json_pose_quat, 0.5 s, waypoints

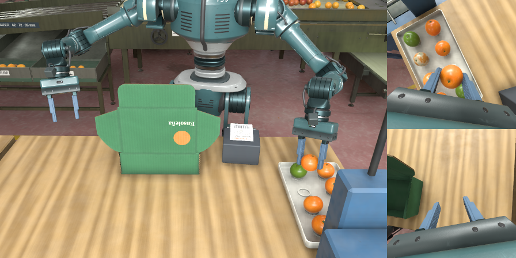R 511 -359 162, 38 24 -90, 53 -85 0, 55. L 511 386 107, 34 -1 -94, -42 -89 -15, 48. Base. Camera 1408 244 692, -85 -19 -49, -22 98 1
{"right": {"position": [0.511, -0.359, 0.162], "rotation": [0.064, -0.937, -0.266, -0.219], "gripper": 0.055}, "left": {"position": [0.511, 0.386, 0.107], "rotation": [0.037, -0.958, 0.227, -0.171], "gripper": 0.048}, "base": [0.000, 0.000, 0.000]}

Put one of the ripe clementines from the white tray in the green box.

{"left": {"position": [0.508, 0.384, 0.129], "rotation": [0.037, -0.958, 0.227, -0.169], "gripper": 0.046}}
